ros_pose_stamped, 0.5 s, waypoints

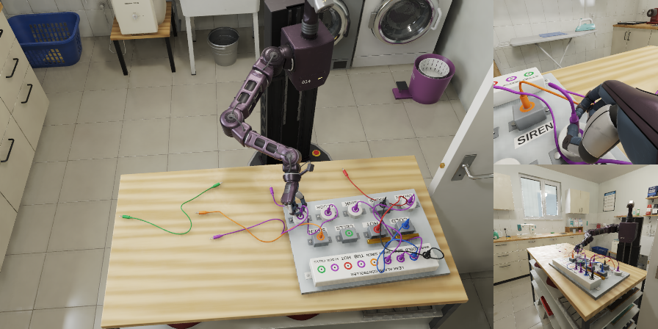R 649 -266 64, 62 33 -71, 49 -87 3, 2, tips 15 29 90, 16 49 92, 5 38 53, -8 36 47, -18 35 43. Base. Camera 1384 -679 1427, -58 17 -79, 32 95 -3
pose: {position: {x: 0.6488, y: -0.2660, z: 0.0645}, orientation: {x: -0.893, y: -0.243, z: -0.370, w: 0.082}}
gripper: {position: 0.0023}
thumb: {thumb_x: 0.0150, thumb_y: 0.0286, thumb_z: 0.0903}
index: {index_x: 0.0159, index_y: 0.0487, index_z: 0.0919}
middle: {middle_x: 0.0054, middle_y: 0.0382, middle_z: 0.0527}
ring: {ring_x: -0.0084, ring_y: 0.0361, ring_z: 0.0470}
little: {little_x: -0.0182, little_y: 0.0354, little_z: 0.0430}
base: {forward: 0.0000, left: 0.0000, turn_left: 0.000}

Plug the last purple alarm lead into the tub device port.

pose: {position: {x: 0.6489, y: -0.2667, z: 0.0599}, orientation: {x: -0.893, y: -0.243, z: -0.369, w: 0.082}}
gripper: {position: 0.0000}
thumb: {thumb_x: 0.0162, thumb_y: 0.0367, thumb_z: 0.0863}
index: {index_x: 0.0170, index_y: 0.0407, index_z: 0.0872}
middle: {middle_x: 0.0054, middle_y: 0.0375, middle_z: 0.0533}
ring: {ring_x: -0.0085, ring_y: 0.0362, ring_z: 0.0470}
little: {little_x: -0.0178, little_y: 0.0350, little_z: 0.0429}
